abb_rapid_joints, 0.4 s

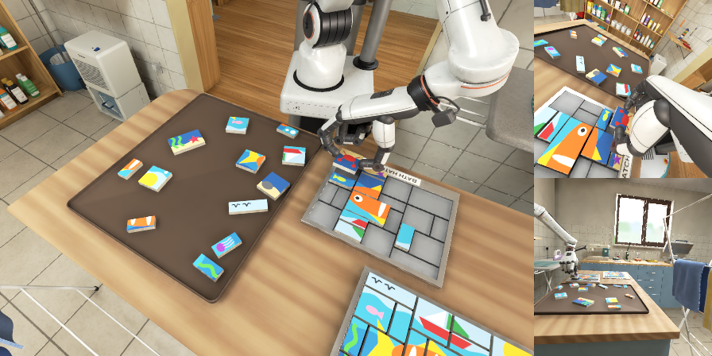R joints -32 13 113 -60 98 127, 483 99 38, 17 -7 -98, -33 -94 1, 28, tips 23 32 157, 24 99 156, 9 64 89, -14 61 80, -31 60 72. Torso joints 414. Base. Camera 951 10 526, -61 -13 -78, -20 98 0
MoveAbsJ [-31.6,13.4,112.6,-60.2,98.0,126.7], vmax, fine, tool0;
g_MoveTo 28.0;
Set_thumb [23.2,32.2,156.5];
Set_index [23.7,99.0,156.3];
Set_middle [9.3,63.9,88.5];
Set_ring [-14.1,60.8,79.8];
Set_little [-31.3,59.6,72.1];
Set_torso [414.0];
Set_base [0.0,0.0,0.0];

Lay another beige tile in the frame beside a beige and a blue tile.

MoveAbsJ [-32.0,14.1,112.6,-59.1,96.1,127.5], vmax, fine, tool0;
g_MoveTo 12.9;
Set_thumb [24.1,45.1,152.5];
Set_index [25.5,87.3,152.2];
Set_middle [9.3,64.0,88.4];
Set_ring [-14.3,61.1,79.6];
Set_little [-30.8,59.6,72.0];
